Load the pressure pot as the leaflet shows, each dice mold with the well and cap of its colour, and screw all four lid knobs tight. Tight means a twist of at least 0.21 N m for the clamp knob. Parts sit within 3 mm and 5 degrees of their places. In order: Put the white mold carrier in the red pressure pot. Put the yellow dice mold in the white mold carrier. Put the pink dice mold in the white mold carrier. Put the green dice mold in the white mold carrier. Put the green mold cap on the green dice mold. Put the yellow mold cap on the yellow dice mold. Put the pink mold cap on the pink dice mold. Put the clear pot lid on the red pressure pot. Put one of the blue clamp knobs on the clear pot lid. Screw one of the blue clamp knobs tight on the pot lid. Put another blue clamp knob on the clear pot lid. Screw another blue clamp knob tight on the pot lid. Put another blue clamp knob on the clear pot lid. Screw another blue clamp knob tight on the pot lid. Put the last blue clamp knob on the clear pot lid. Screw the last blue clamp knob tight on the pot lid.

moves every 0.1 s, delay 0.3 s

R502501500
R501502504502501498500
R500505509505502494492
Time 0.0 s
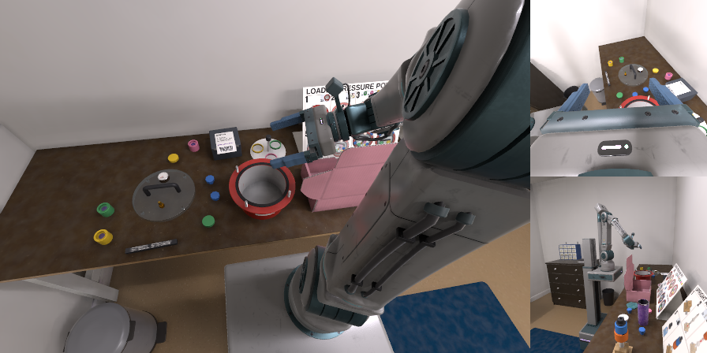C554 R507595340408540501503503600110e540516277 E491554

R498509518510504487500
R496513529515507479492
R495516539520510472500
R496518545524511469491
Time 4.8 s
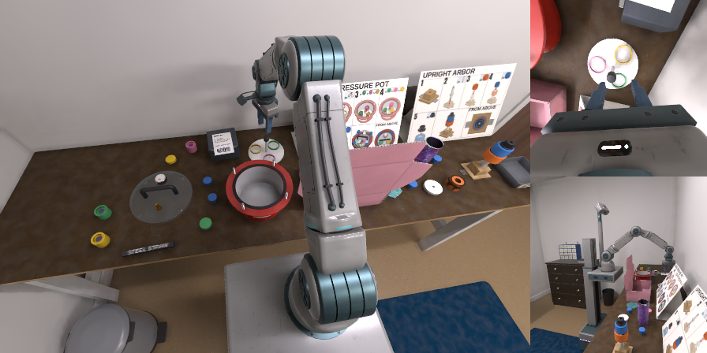C555 R504657419500600500450500587046e521553342 E491554

hold
hold
hold
hold
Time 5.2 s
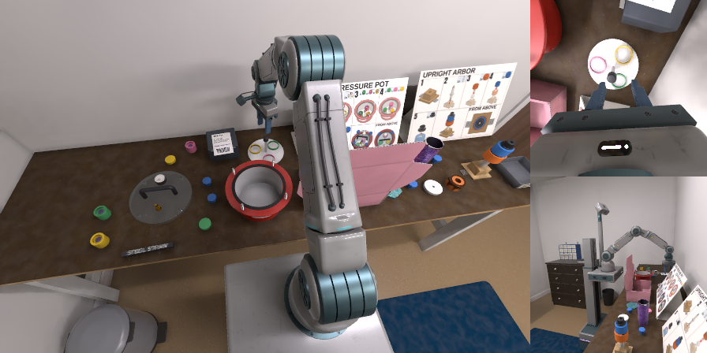C555 R503657418500600500450500587046e520553340 E491554

hold
hold
hold
hold
hold
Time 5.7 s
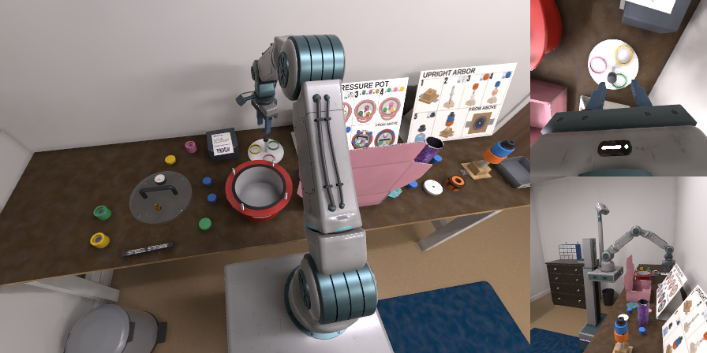C555 R503657418500600500450500587046e520553340 E491554

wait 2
R503503496
R505507494
R507515492
R507521491
R505523493
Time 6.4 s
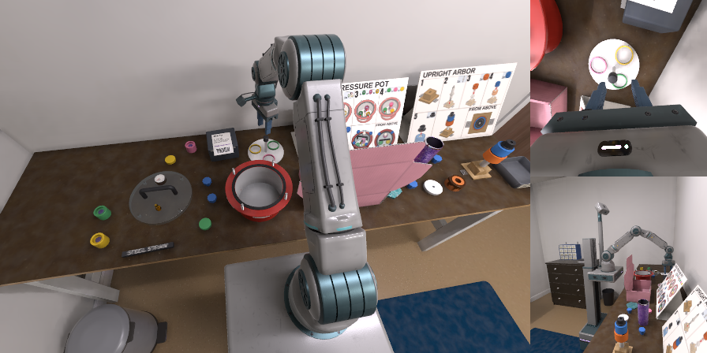C555 R503657417500600500450500587046e521552340 E491554

R502521496
R501517498
R500512499
R501507498
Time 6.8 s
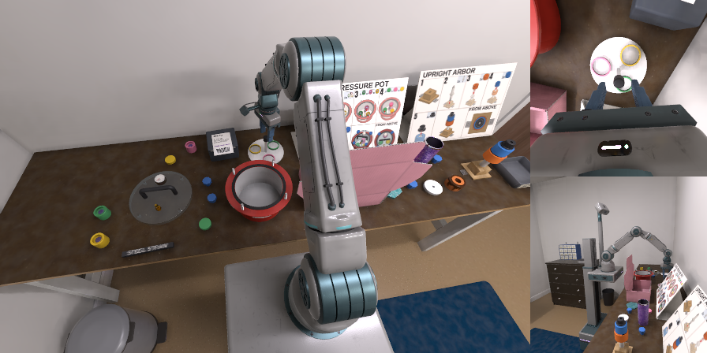C555 R505666414500600500450500587046e521554342 E491554

hold
hold
R500499499500500500460
R500500499500500500460
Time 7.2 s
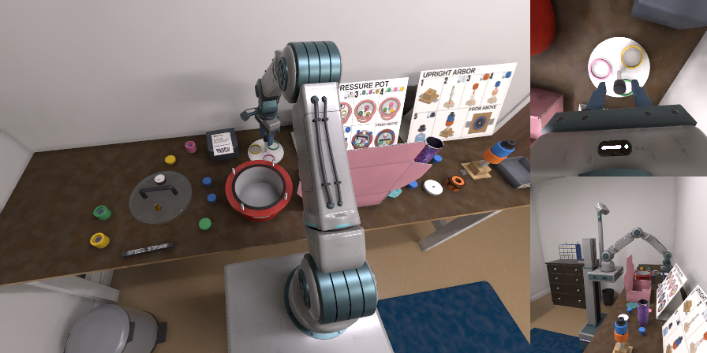C555 R506670414500600500450500587046e521556343 E491554

R500500499500500500471
hold
hold
hold
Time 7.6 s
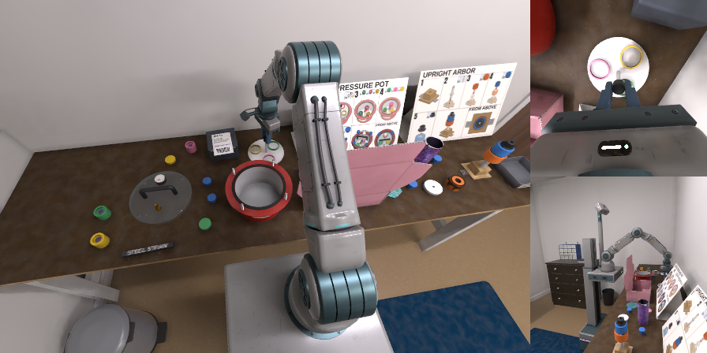C555 R505670414500600500450500587021e521556343 E491554

R501494499
R501485499500499500500
R500470497501494500500
R498458492501486500500
R496451486501472500500
R494451481500460500500
R494457478500454500500
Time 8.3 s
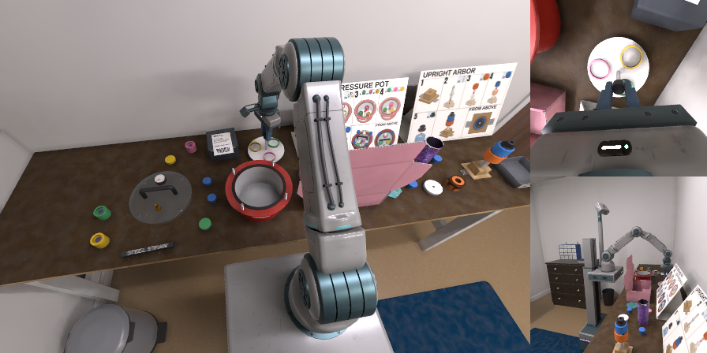C555 R505664414500600500447500585021e521553341 E491554

R494463478500452500500
R495469476501452500500
R497473475501453500500e515490489
R498478473501453500500
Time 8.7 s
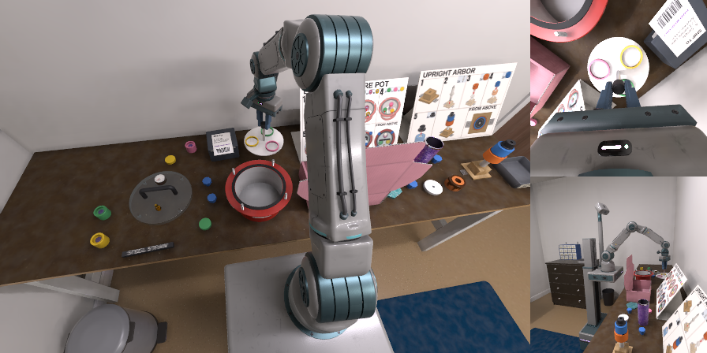C555 R503644408500600500412500548021e526542331 E491554

R500482471500452500500
R500487467500452500500
R501491463500452500500
R501495460501452500500
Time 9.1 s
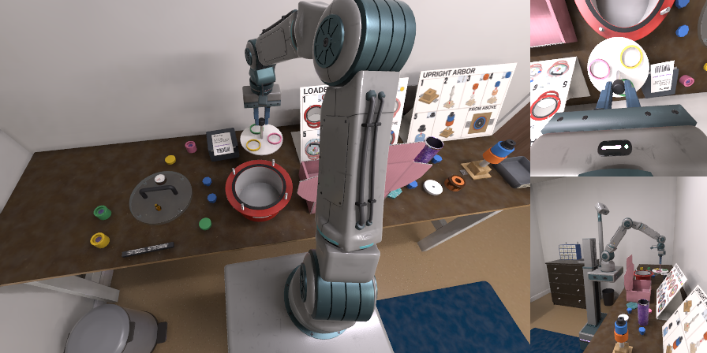C555 R501632398500600500402500480021e532534322 E491554

R501496458501453500500
R500496456500453499500
R500496456500452499500
R500495457500452500500
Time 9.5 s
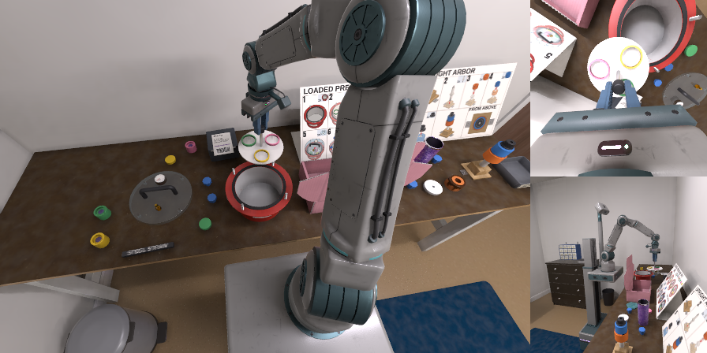C555 R500628383500600500439500421021e536527311 E491554

R501495460500454500500
R501499466500461500500
R502505475500469500500
R505510487500480501500
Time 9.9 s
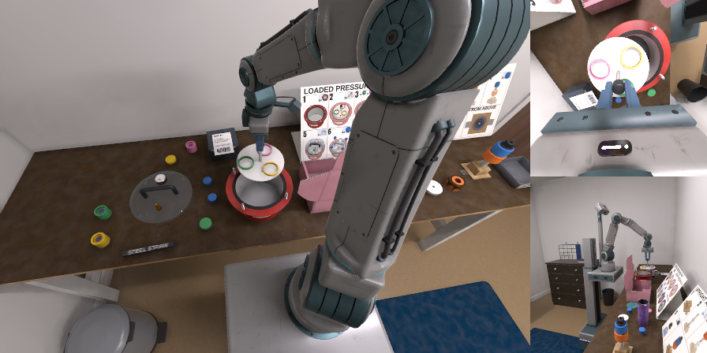C555 R500626366501600500504500400021e538522298 E491554

R508513497499491501500
R508510502
hold
hold
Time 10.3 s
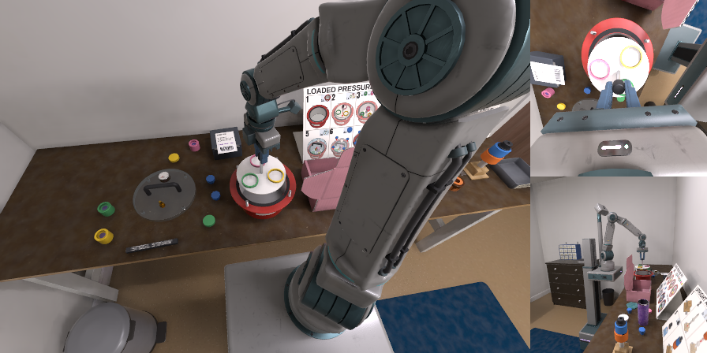C554 R502627358501600501548500412021e542519295 E491554

hold
R499499496
R501499497500499500500
hold
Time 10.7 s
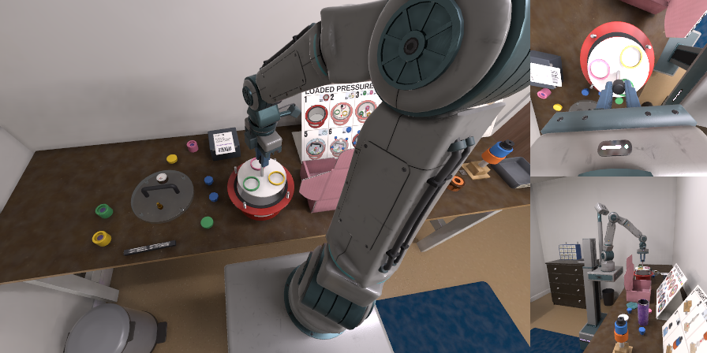C555 R501630356500600499550499413021e539520293 E491554

hold
hold
hold
hold
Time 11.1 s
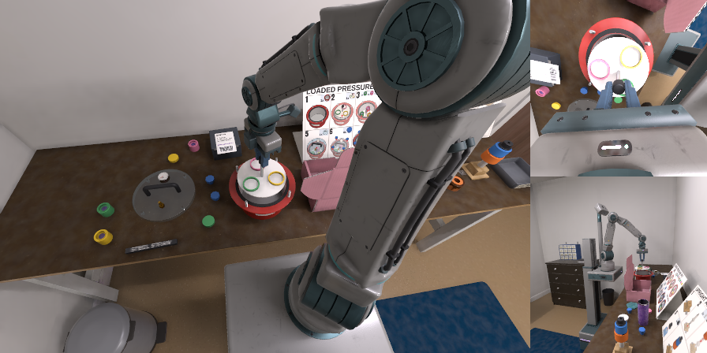C554 R502629357501600500550499414021e542519296 E491554

hold
hold
hold
hold
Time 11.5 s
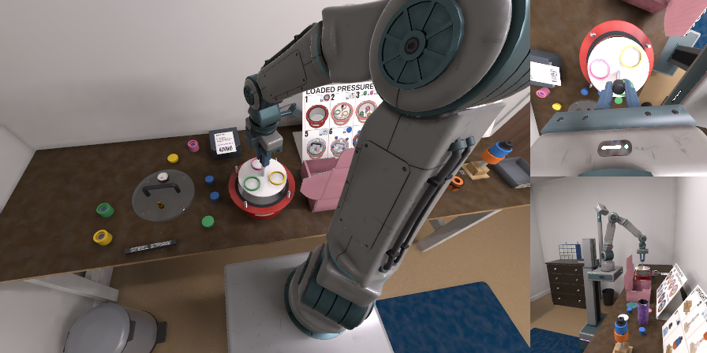C554 R503630357500600499550499414021e541520295 E491554

R501500499
R501501499
R502506501500501500500
R502513502e503506519
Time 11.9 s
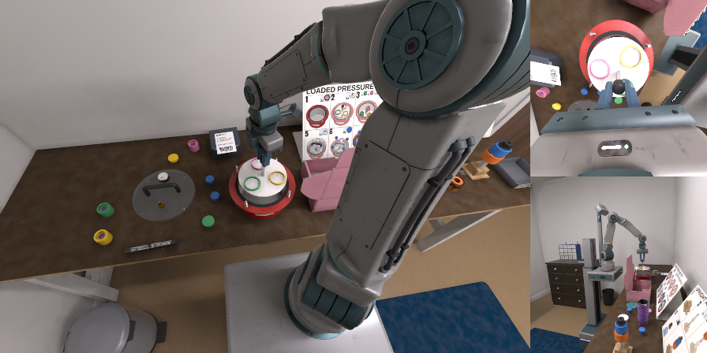C554 R503630357500600500550499414021e542520296 E491554

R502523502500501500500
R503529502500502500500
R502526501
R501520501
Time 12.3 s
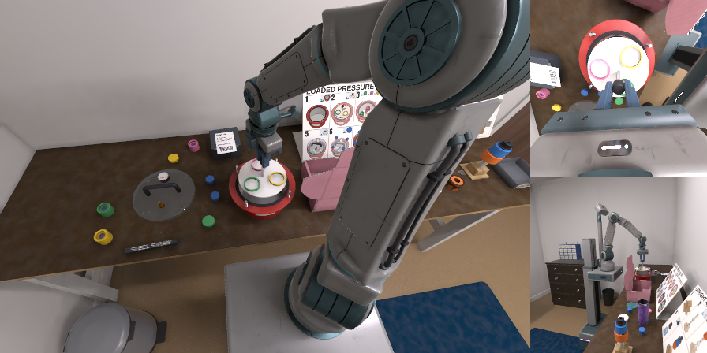C554 R503632358501600500550499413021e543520299 E491554

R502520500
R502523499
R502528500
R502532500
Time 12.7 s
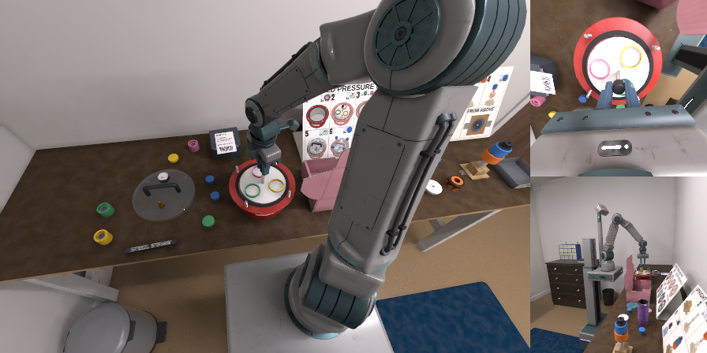C554 R503643359501600500548499412021e545524308 E491554

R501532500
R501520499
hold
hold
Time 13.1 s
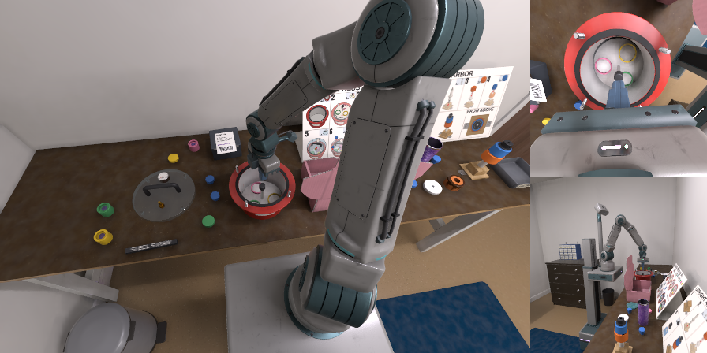C554 R503655359501600500548499412000e545529318 E491554

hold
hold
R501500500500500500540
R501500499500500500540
